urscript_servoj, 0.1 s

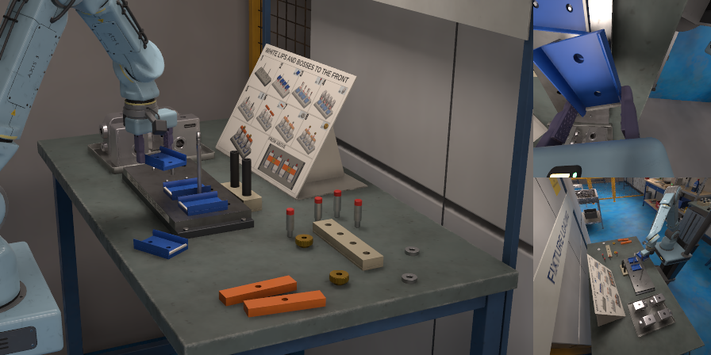R joints -9 23 28 115 -29 53 -77, 431 224 137, 0 -1 -100, -95 -32 0, 58. Torso joints 522. Base. Camera -53 -1456 707, 39 86 -33, 91 -41 0
servoj([-0.1654, 0.4062, 0.4812, 2.0102, -0.5130, 0.9217, -1.3389])
rq_move(48)
set_torso([0.522])
set_base([0.000, 0.000, 0.0000])

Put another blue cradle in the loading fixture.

servoj([-0.1795, 0.4570, 0.5513, 2.0010, -0.5856, 0.9066, -1.5439])
rq_move(82)
